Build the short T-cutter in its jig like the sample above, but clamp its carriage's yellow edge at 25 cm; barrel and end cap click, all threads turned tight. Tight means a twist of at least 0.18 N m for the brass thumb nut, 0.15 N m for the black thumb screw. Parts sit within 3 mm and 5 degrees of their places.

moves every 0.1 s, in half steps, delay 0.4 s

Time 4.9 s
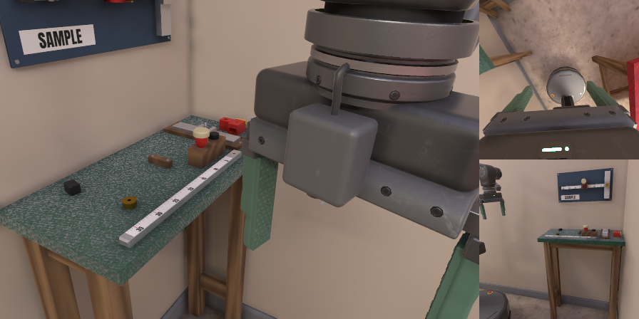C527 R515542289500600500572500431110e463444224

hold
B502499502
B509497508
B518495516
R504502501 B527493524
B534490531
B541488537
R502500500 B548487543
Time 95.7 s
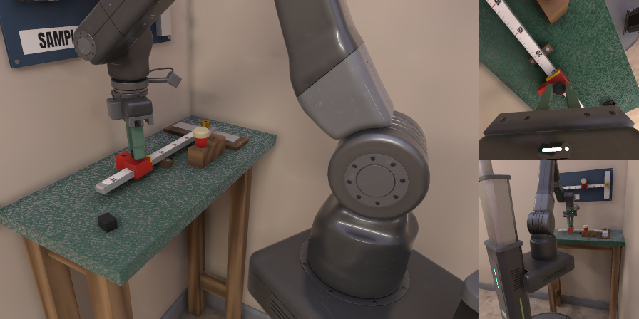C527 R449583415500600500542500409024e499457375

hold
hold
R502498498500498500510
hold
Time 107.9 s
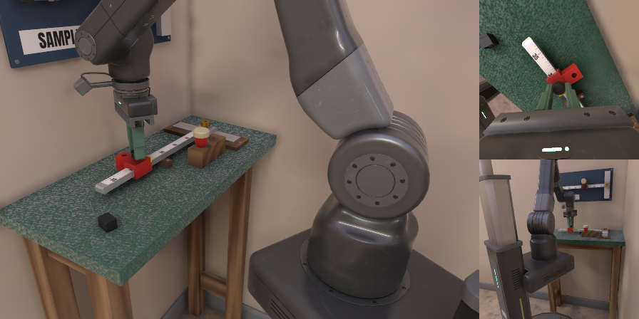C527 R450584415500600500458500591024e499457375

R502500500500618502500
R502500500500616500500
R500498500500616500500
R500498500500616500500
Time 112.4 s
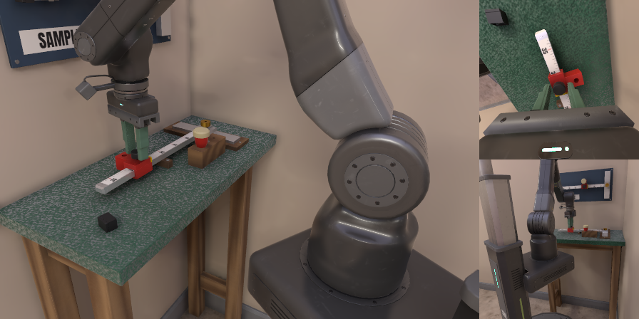C527 R449584415501600500418501557034e498457375

R502500500500382500500
R502498500500390502479
R502498500500434502500
R504498499500478500500
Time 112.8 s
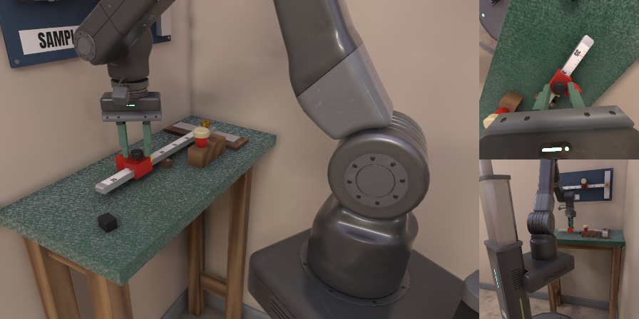C527 R449584415501600500404500472034e498457376

hold
hold
hold
R502498500500508500500
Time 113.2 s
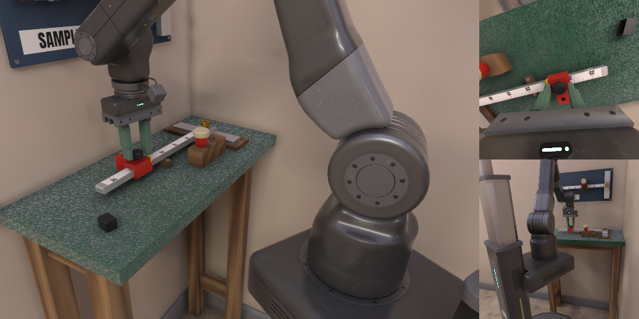C527 R449584416500600500439500420034e498457376

R502498500500550500500
R502498500500594500500
R502498498500612500500
R502498498500614500500
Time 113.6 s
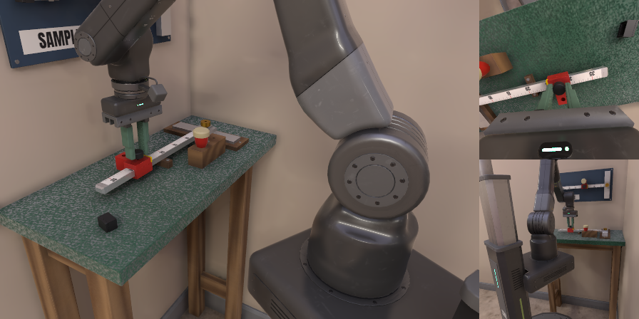C527 R449584415501600500439500421024e498457375

R502498500500614500500
R502498500500616500500
R502498500500616500500
R502498500500616500500
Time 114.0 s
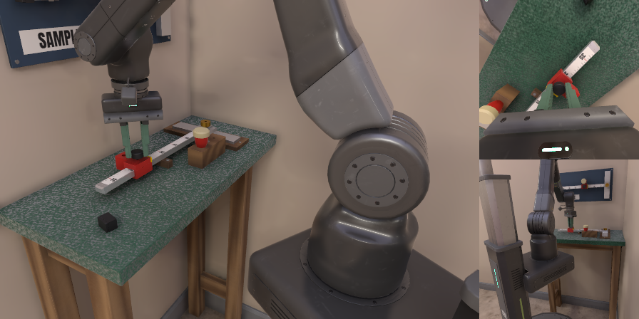C527 R449584415501600500402500478024e498457375

R502498500500616500500
R502498500500616500500
R502498500500616500500
R502498500500616500500
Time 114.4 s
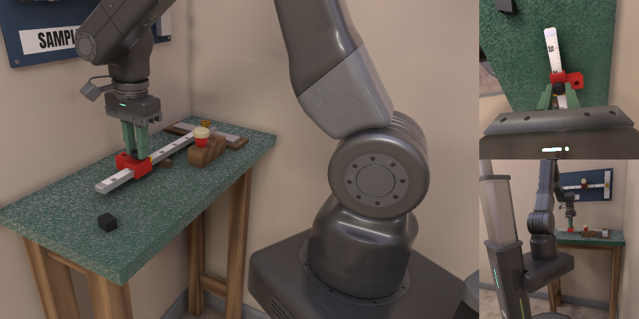C527 R449584415500600500421500562024e498457375

R502498500500616500500
R502500500500616500500
R502500500500616500500
R502500500500618500500
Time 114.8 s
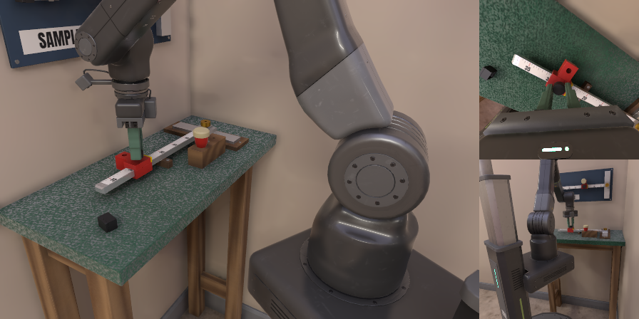C527 R449584415500600500498500600024e498457375

R502500500500618500500
R502500500500612500500
R502500500500586500500
R502500500500558500500
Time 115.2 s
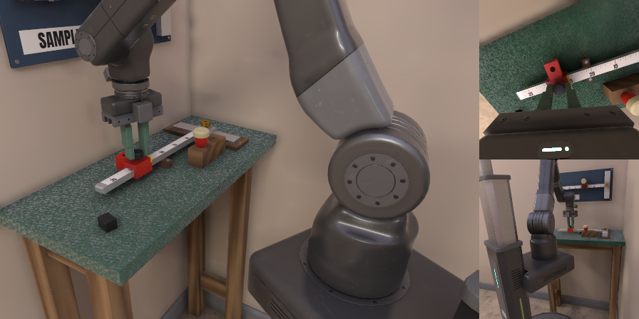C527 R449584415500600500575500566024e498457375

R502500500500546500500
R502500498500542500500
R502500498500540500500
R502500498500546500500
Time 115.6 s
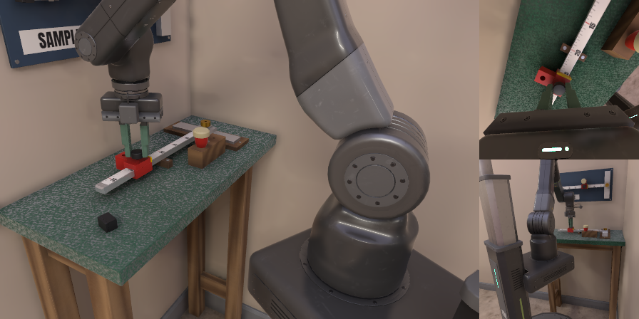C527 R449584416500600500600500501024e498457376

R502500500500574500500
R502500500500602500500
R502500500502616500500
R500500498502614500500
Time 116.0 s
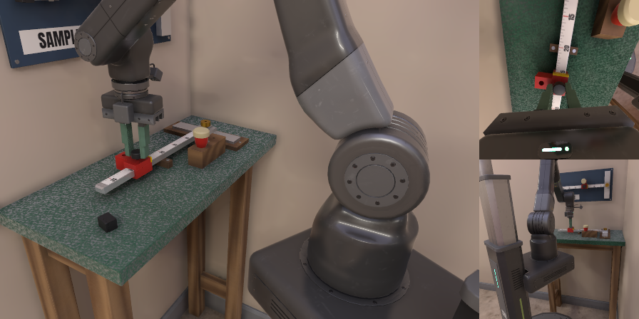C527 R449584415500600500595500470024e498457375

R500500498500586502500
R502500500500556502500
R502500500500544500500
R502500500500542500500
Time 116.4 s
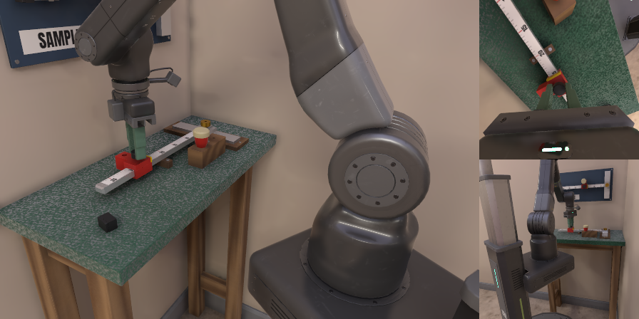C527 R450584415501600500550500413024e498457375

R502500500500540500500
R502500500500538500500
R502500500500526500500
hold
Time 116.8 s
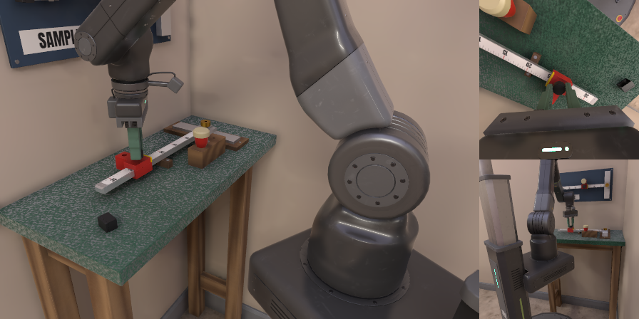C527 R449584415500600500509500400024e498457375

hold
R502500498500502500519
hold
hold
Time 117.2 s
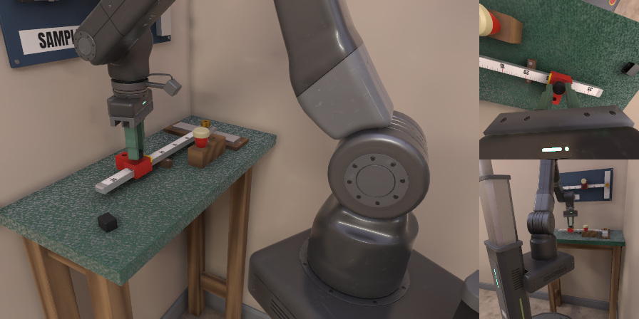C527 R449584415500600500488500401024e498457375

hold
R502500500
hold
hold
hold
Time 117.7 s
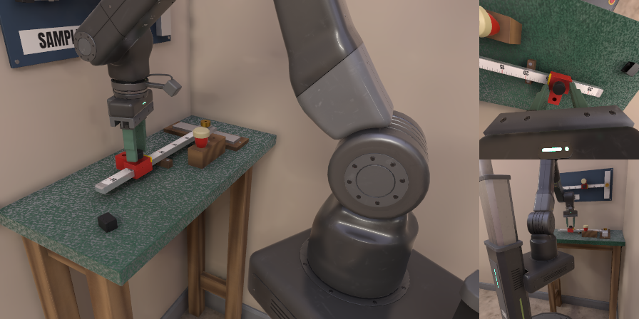C527 R449584415500600500487500401043e498457375

R506488501
R510476503502498500503
R526460514502490500500
R544450527500482500510
R568450543500474500500
